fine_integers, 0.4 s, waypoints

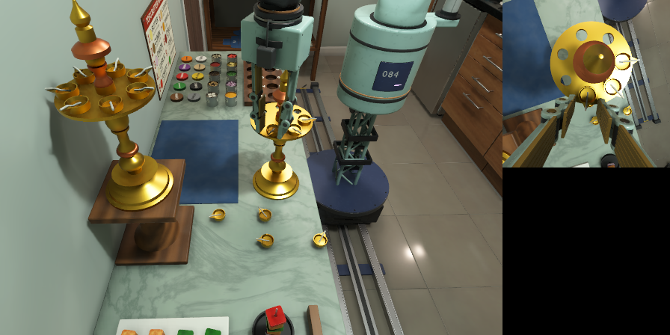R 597 -498 280, 0 0 -100, 44 90 0, 43. Camera 1197 -564 726, -71 2 -70, 3 100 1
59704,-49788,28023,7155,30544,40,4276

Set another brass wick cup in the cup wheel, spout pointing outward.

63939,-50585,28314,7280,30523,45,5575
